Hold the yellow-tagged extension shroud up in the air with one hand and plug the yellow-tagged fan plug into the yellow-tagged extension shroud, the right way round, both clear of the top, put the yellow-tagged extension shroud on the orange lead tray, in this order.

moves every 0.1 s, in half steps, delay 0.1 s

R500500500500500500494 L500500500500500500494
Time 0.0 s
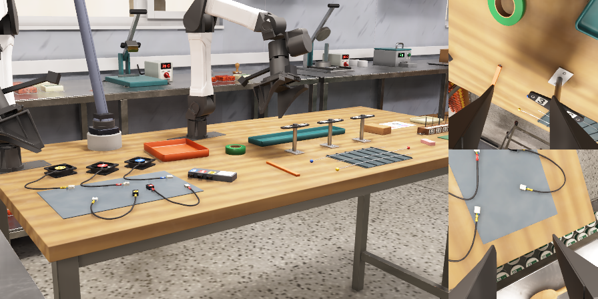C513 R409563512540591487540470413075 L536563616500591459574527561075

R507502499498494504500 L492498486497500503500
R518506501493486511487 L478496464493502503493
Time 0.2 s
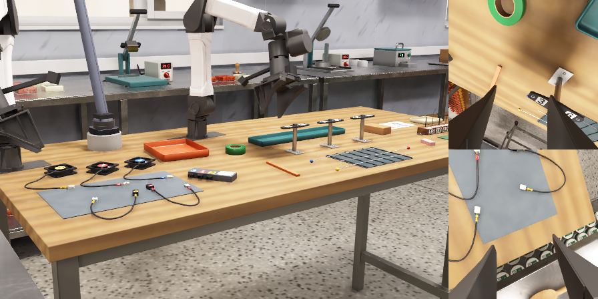C513 R410563513539591487542470414062 L535563615500591458574528561062

R534508504488474520500 L461492436486504508500
R547508508483464527494 L445490413483506514494
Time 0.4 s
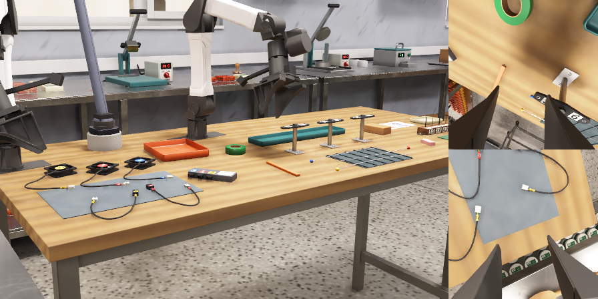C513 R412564514535593487548471418062 L533563611498590456574531560062

R556506509480458529500 L434488402482508519500
R560508511477456532493 L429488396483508521493
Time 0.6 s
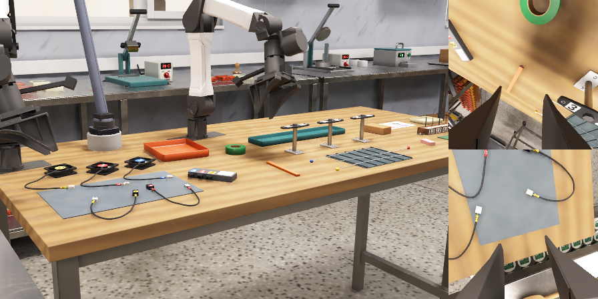C513 R417565515528595486561471427056 L527562602492587451573538556056

R563508511475454533500 L429484390485510523500
R564510513474454531494 L428480386483510524494
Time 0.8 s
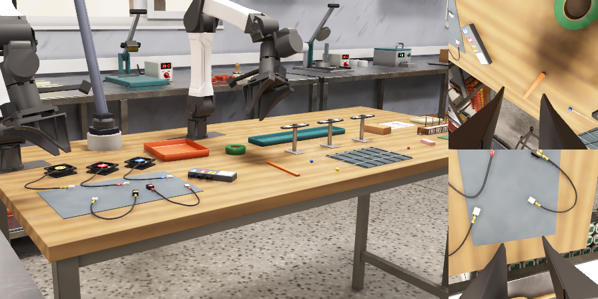C513 R422566516520596482574473439049 L520561593484584448572546552049

R568510512473454530500 L428480386483512524500
R570510510470454527493 L426480385486512524493
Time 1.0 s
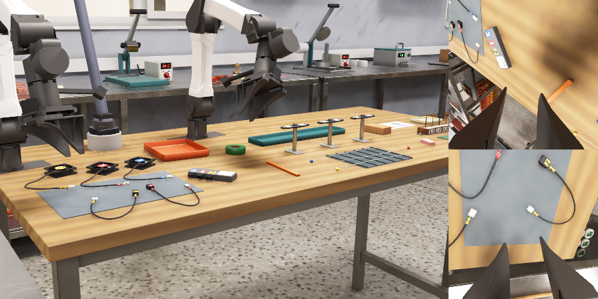C513 R428567517514596477585476452043 L514559583476580444570554547043

R574508509469452525500 L426482385489512527500
R571506512469454525494 L424484387490514529494
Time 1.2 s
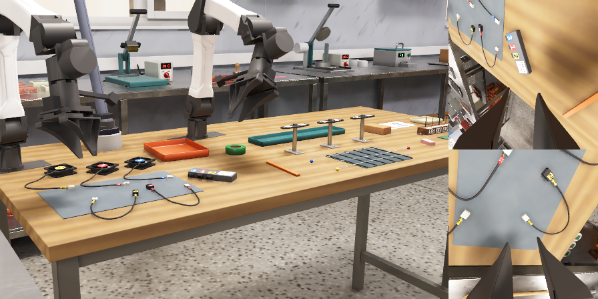C513 R434568518510595469593480468036 L507557573468576443567560542036

R573504511466454525500 L424486392493514529500
R572504509466454525500 L421488399497516528500
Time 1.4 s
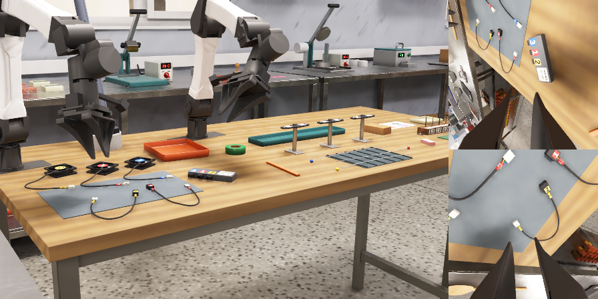C513 R442569520507591459598487488030 L498556561457570443562569537030

R573510508466456522500 L420488397498516530500
R573520508466458522500 L419490396499516531500
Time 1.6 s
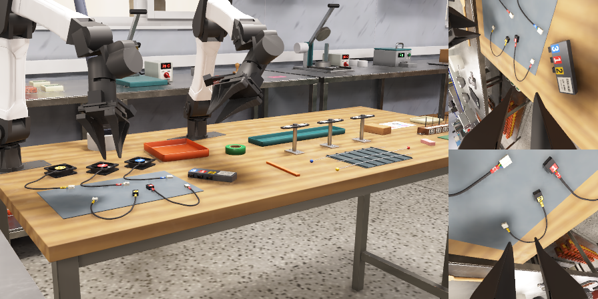C513 R447569521506588453600492499030 L493554554450567444559573534030

R559540506473466517500 L419490403502518532500
R538560503482478512500 L423492413504518527500
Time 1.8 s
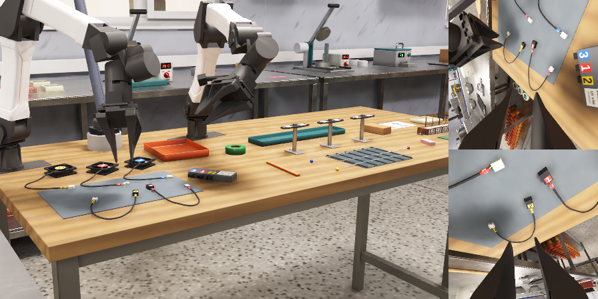C513 R452572521507584445599499511030 L486553545441561447554578531030

R516562497492490506500 L435494432505516522500
R499554496 L451496449504512517500
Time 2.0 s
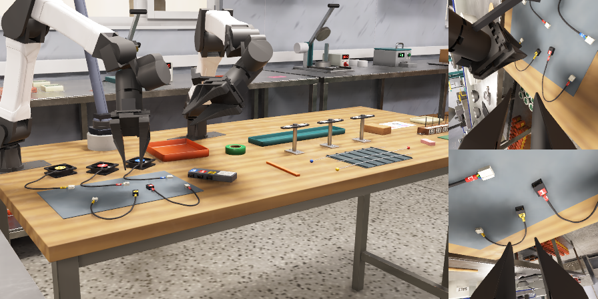C513 R455577521508582443599500515030 L480553538435558451550581530030

R495538497 L468498467503508513500
R493526498
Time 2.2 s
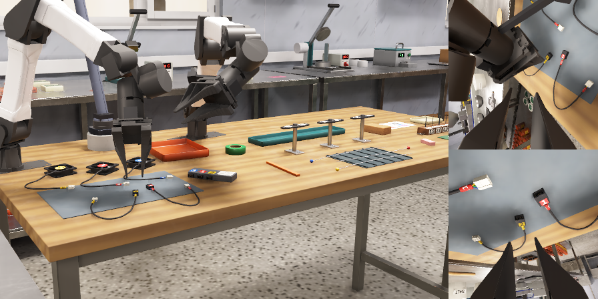C513 R455580521508582443599501516030 L478552535431556454547583529030

hold
R493514498
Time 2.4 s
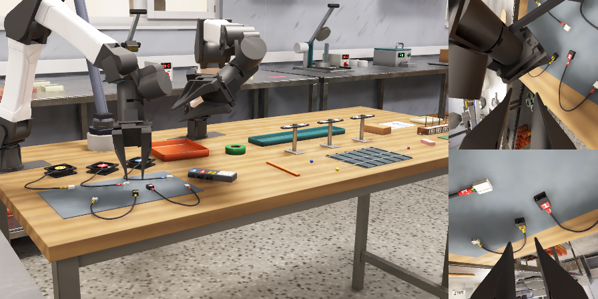C513 R455580521509582443599501516030 L477552534431556454547583530030

R493514498499500506497
R494524499499500506497
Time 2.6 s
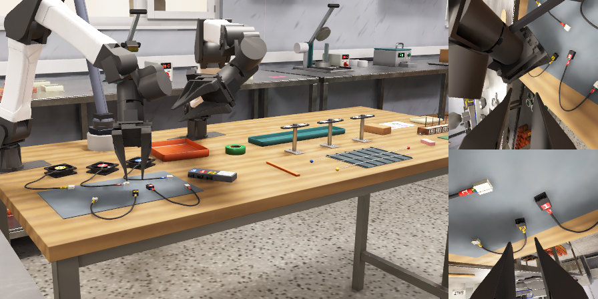C513 R455581521508582443599501516027 L477551534431555453547583528030

R497538500497500505500
R497546500
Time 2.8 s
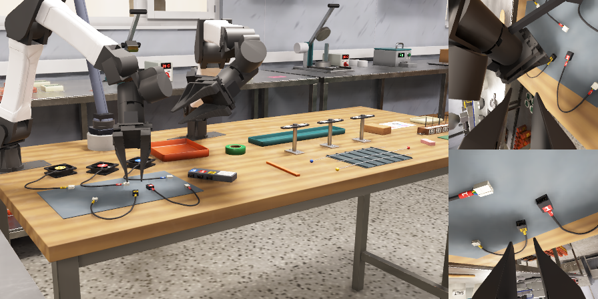C513 R455583521508581443599502516027 L477551534431555453547583528030

R497544503
R498534504
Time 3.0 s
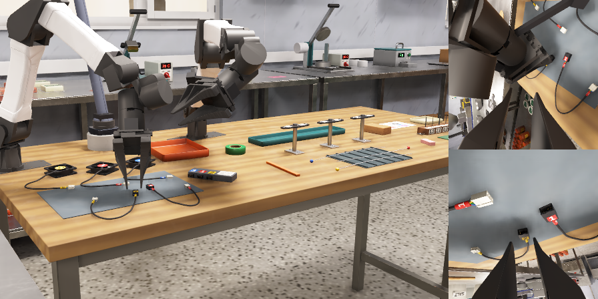C513 R454586521507581442599502516027 L477551534431555453547583528030

L491512502
hold
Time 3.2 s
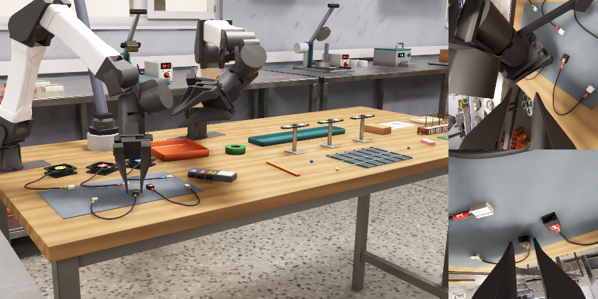C513 R455588521507581442599502516027 L477552534431555454547583529030

R497512503500500503473
hold
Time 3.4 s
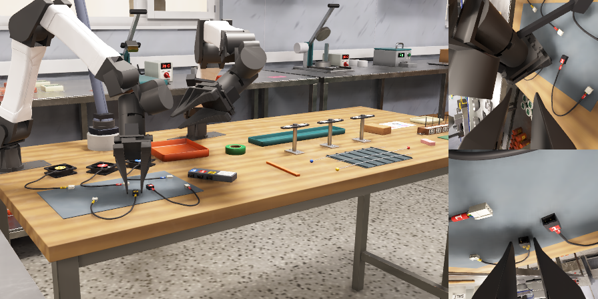C513 R455588521507581442599502516014 L477552534431555454547583529030

hold
hold
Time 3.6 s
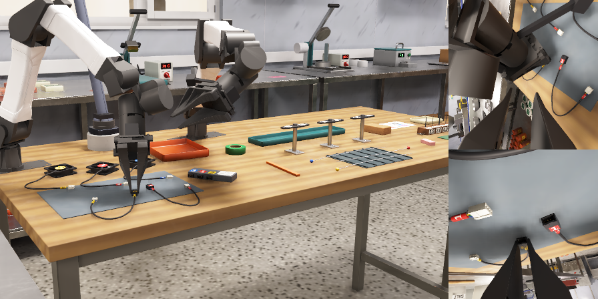C513 R455588521508581442599502516012 L477552534431555454547583529030

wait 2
R500482500498498501500 L497502497498500501500
R503452500499496498500 L500500497500500500500
R504430505501486494500 L499500498500500500500
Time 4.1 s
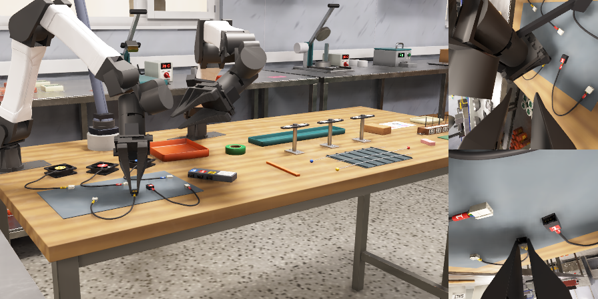C513 R454586521507581442599504516012 L478552534431555454547583529030

R509420511500474487500
R514428514501462482500
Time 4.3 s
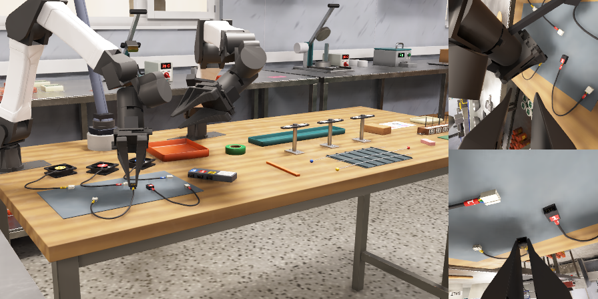C513 R454580522512582444597501523012 L477552534431555453547583529030

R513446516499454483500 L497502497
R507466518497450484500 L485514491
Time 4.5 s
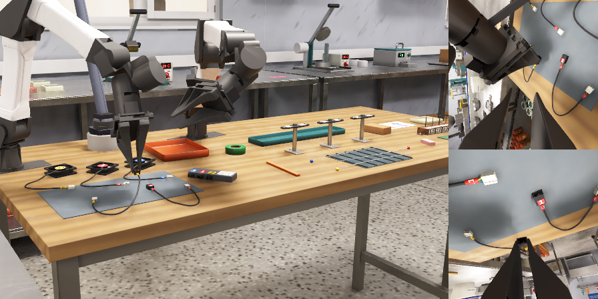C513 R456574523526580446593495537012 L477552534431555454547583529030

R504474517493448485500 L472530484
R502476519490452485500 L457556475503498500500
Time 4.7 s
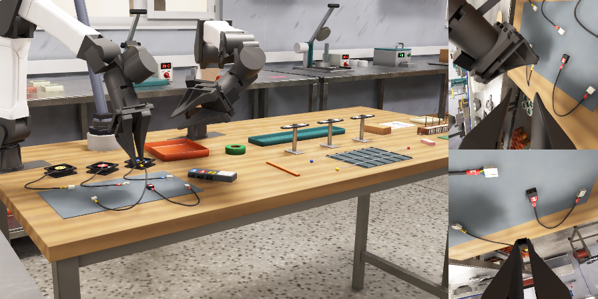C513 R457572525538578450585492552012 L476554532431555453547584528030

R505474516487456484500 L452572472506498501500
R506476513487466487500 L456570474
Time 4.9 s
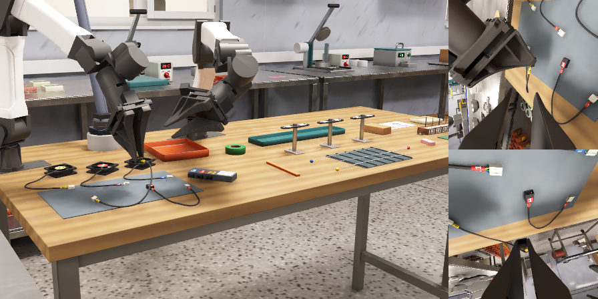C513 R457571527548575454576491565012 L471558530431555452547584528030

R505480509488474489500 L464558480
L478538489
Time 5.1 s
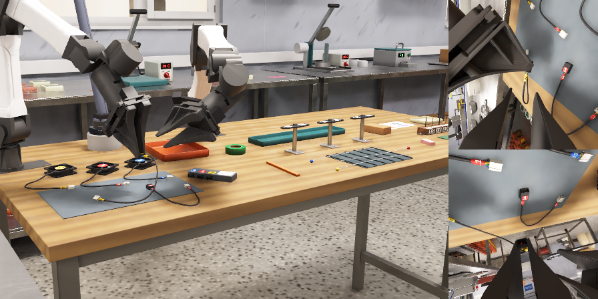C513 R458569528555571456569491571012 L468563528431555453547584528030

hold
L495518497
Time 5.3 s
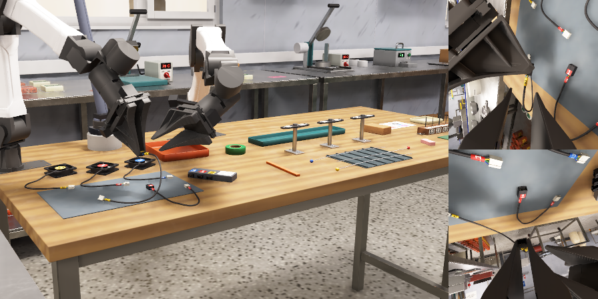C513 R458569528556571457568491573012 L467563527431555453547584528030

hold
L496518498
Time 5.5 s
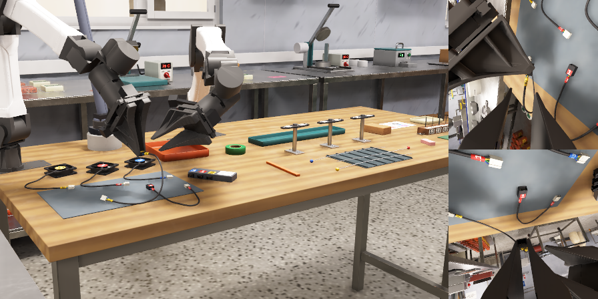C513 R458569528556571457568491573012 L467564527431555453547584528030

hold
L495518497503500500497
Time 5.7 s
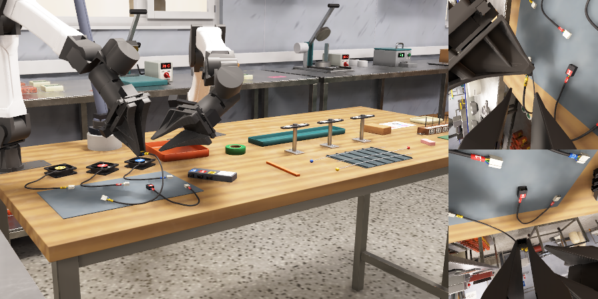C513 R458569528556571457568491573012 L467563527431555453547584528030

L488514494500500503500
L479512493497500505496
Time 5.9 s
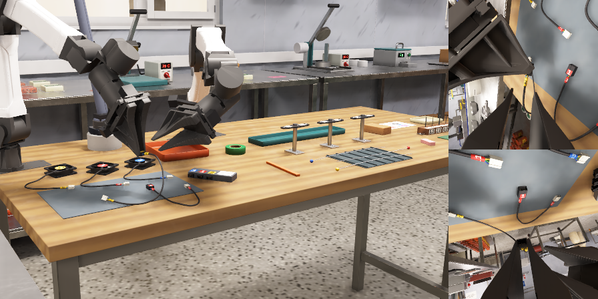C513 R458569528556571457568491573012 L467563527431554452546584528027

L474532493
L474546493503500503497
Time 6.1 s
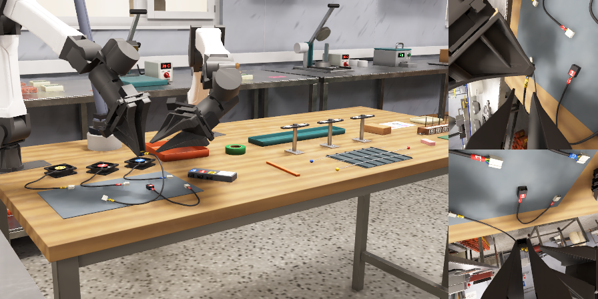C513 R458569528556571457568491573012 L464567526430553452545585527020

L476534486
L480522485
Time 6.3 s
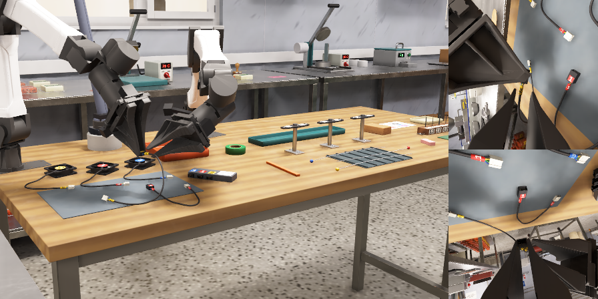C513 R458569528556571457568491573012 L463568525430552452545585527020

L487516490
hold
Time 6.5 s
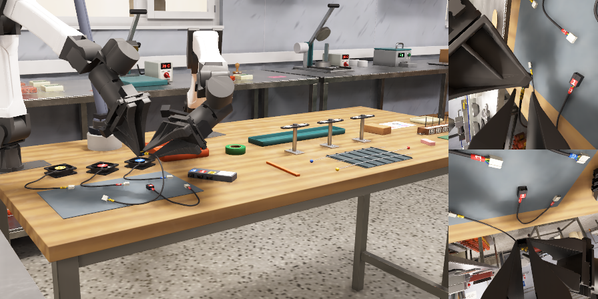C513 R458569528556571457568491573012 L462569525429552452545585527020

hold
L498512494500498500480
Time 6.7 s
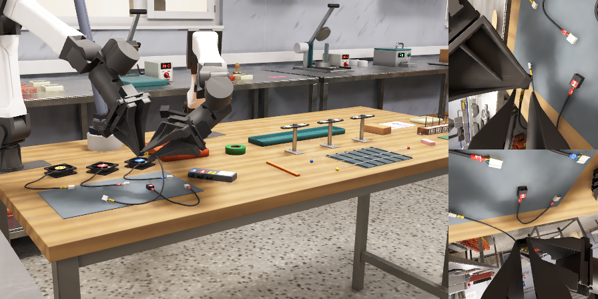C513 R458569528556571457568491573012 L462569525429552452545585527020

hold
hold
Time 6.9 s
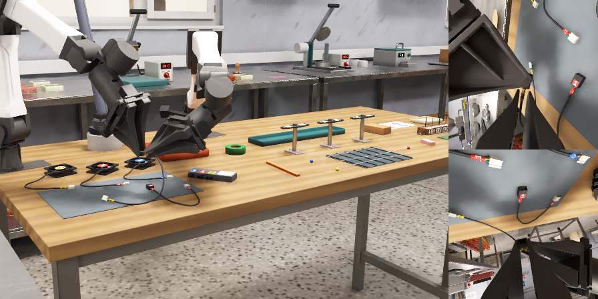C513 R458569528556571456568491573012 L462568524429551451544586526004

hold
hold
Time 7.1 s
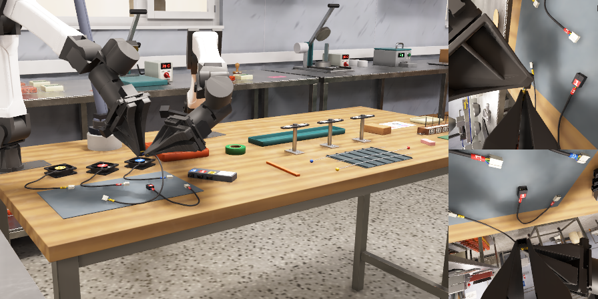C513 R458569528556571456568491573012 L462568524429551451544586526004

L496516498
hold
hold
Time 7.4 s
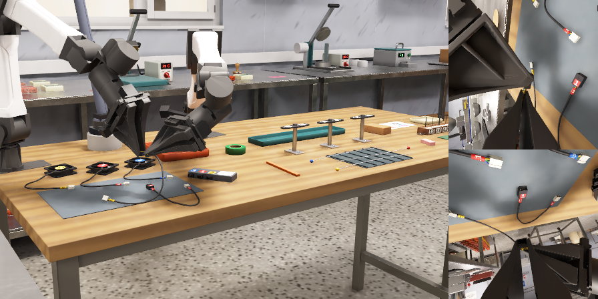C513 R458569528556571456568491573012 L462568524429551451544586526004

R499498498499500498514
R497498500
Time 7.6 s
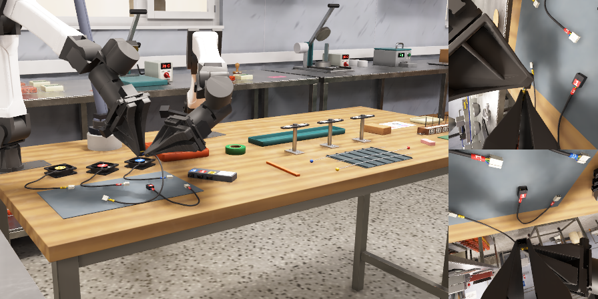C513 R458569528556571456568491573023 L462568524429551451544586526004

R482486512500502500500
R466472525503506497500
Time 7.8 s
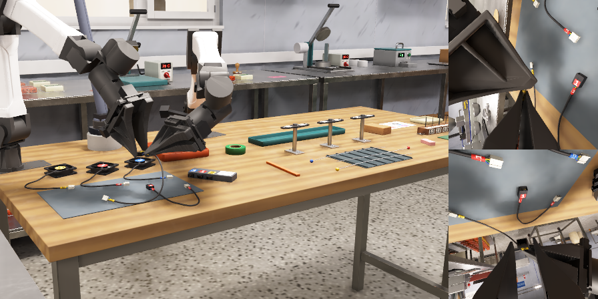C513 R457568529556571456568491573026 L462569524429551451544586526004

R455466524516518495500
R453474518529530492500
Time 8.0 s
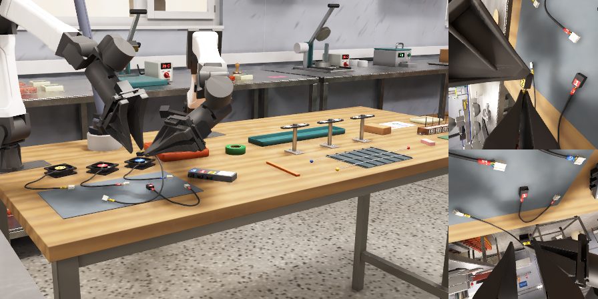C513 R454565531555571456571487569026 L462569524429551451544586526004

R453492509538540493500
R453500499542548492500
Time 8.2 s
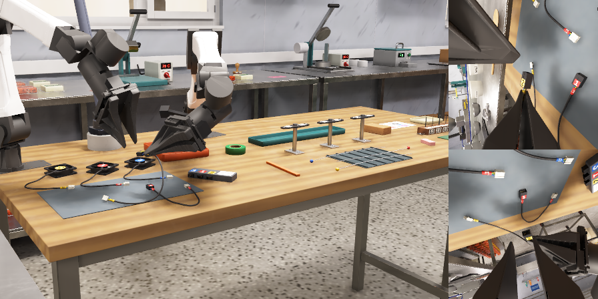C513 R449565532551575459578478558026 L462568524429551451544586526004

R452506495541550493500
R452510495541550493496
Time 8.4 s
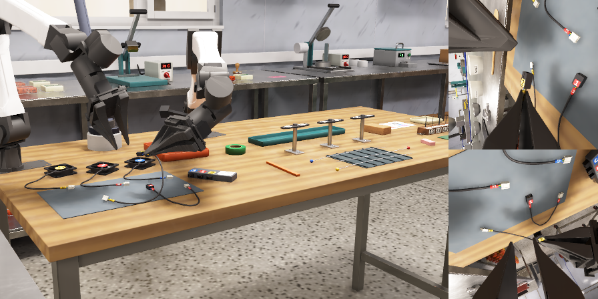C513 R444566531545581462588469537026 L462569524429551451544586526004

R455510498541550493500
R454512501541552493500
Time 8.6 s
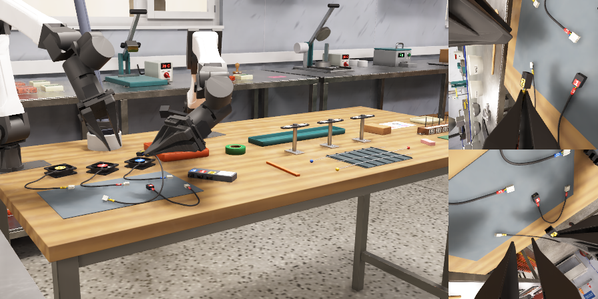C513 R440567531541584465591463518022 L462569524429551451544586526004

R454512504539552494500
R454512504539552494500
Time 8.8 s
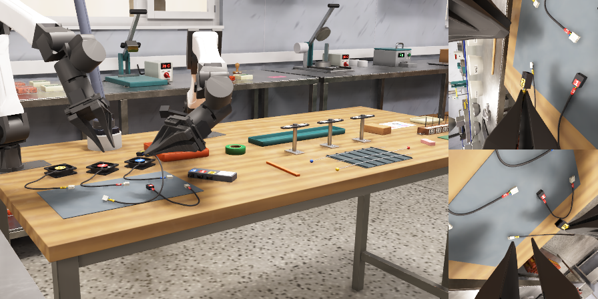C513 R438567531538587468592460502022 L462569524429551451544586526004

R457510501537552496500
R456510499539554494500
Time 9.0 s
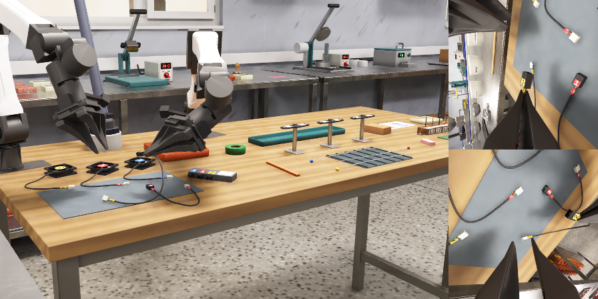C513 R434568531535590472590460483022 L462569524429551451544586526004

R457510501537554496500
R458508503536554494500
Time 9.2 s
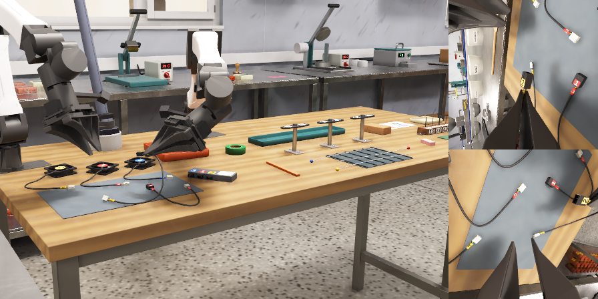C513 R430569530532592477584461463022 L461569524429551451544586526004

R460506504536554494500
R457506504535554495500
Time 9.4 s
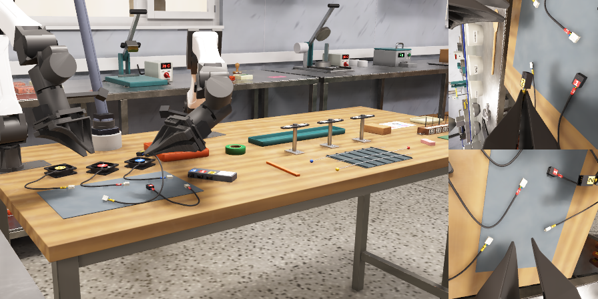C513 R426570530530594483573466440022 L461569524429551451544586526004

R458508503536556497500
R460508504536554497500
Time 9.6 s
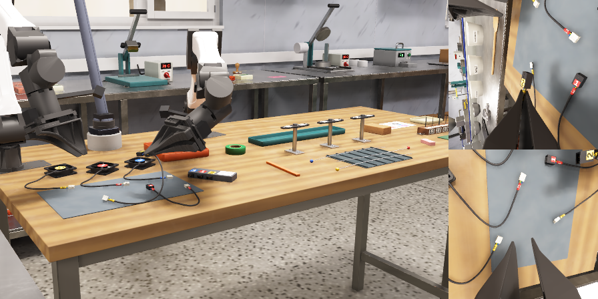C513 R423570530529595487564471429022 L461569524429551451544586526004

R463510504535556495500
R461510506535556495500
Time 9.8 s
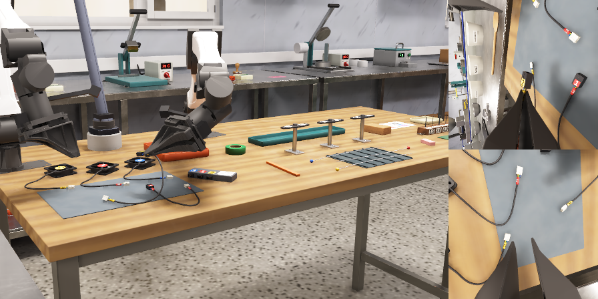C513 R419572530528596493546480413022 L461569524429551451544586526004

R462510507533556496500
R464514506534554498500
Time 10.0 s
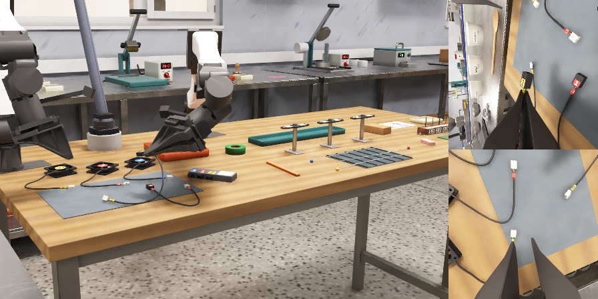C513 R416572530528596497534487407022 L461569524429551451544586526004

R474536503528542500500
R483556501523530500500
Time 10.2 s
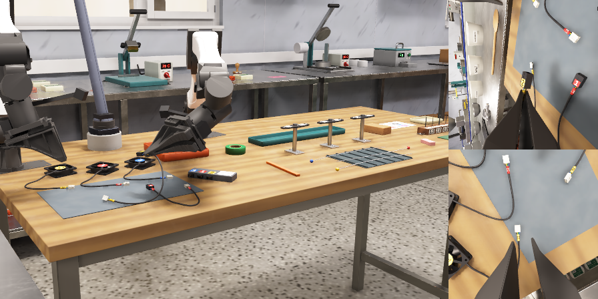C513 R414574530528596501519496402022 L461569524429551451544586526004

R491560502
R495546504507508499500
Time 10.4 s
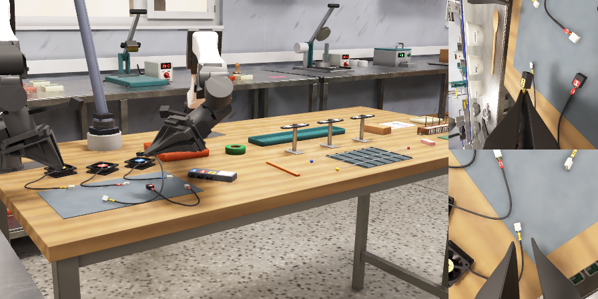C513 R413580530528596504514500401022 L461569524429551451544586526004

R500526503
hold
